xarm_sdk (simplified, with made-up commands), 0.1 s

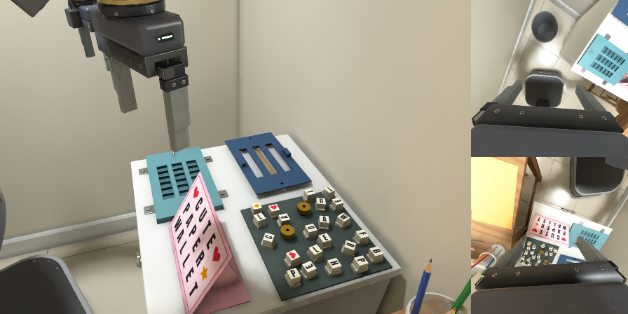R 354 -505 1032, 0 0 -100, 0 100 0, 110. L 474 -31 958, 0 0 -100, 0 -100 0, 110. Base. Camera 197 -836 1226, 54 61 -58, 75 -66 -1
right.set_servo_cartesian([353.8, -504.6, 1032.4, 179.9, -0.1, 180.0])
right.set_gripper_position(850)
left.set_servo_cartesian([474.1, -31.2, 957.6, -180.0, 0.1, 0.0])
left.set_gripper_position(850)
base.move(0.0, 0.0, 0.0)

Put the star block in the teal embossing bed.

right.set_servo_cartesian([353.8, -505.2, 1032.0, 179.9, 0.0, 180.0])
left.set_servo_cartesian([474.1, -31.7, 957.6, -179.9, 0.1, 0.0])
base.move(4.5, -54.7, 6.4)
